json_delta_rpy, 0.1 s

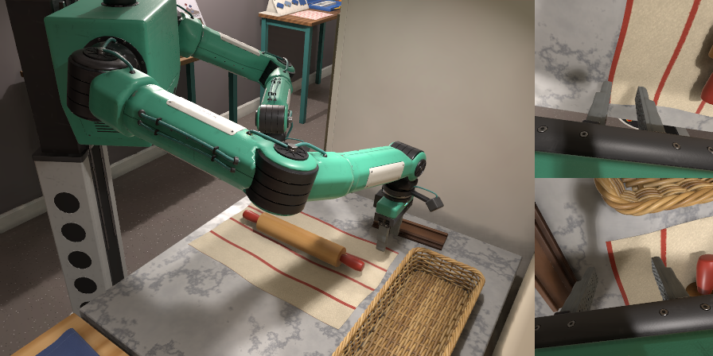R 688 -197 49, 0 1 -100, -58 -81 -1, 68. L 406 11 47, 1 1 -100, -58 -82 -2, 30. Camera 399 -1082 726, 0 86 -51, 100 2 3

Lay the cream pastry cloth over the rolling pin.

{"right": {"position": {"x": 0.3, "y": 0.4, "z": -7.8}, "grip": 0.31}, "left": {"position": {"x": 0.7, "y": 0.9, "z": -8.2}}}
